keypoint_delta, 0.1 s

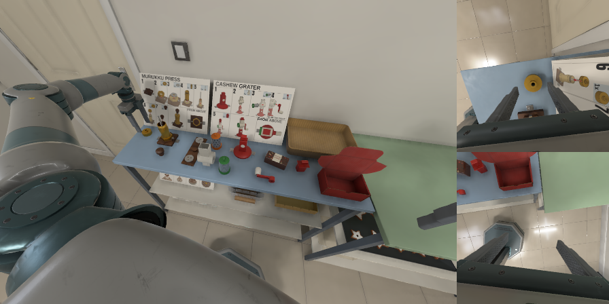R 498 360 63, 0 100 0, 88 0 -48, 128. L -493 577 684, 0 100 -1, 21 1 98, 77. Base. Head 29 50. Camera 641, 0 77 64, 100 0 0

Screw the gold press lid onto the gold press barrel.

R500500500501499499501500499 L499510500496499502503500501
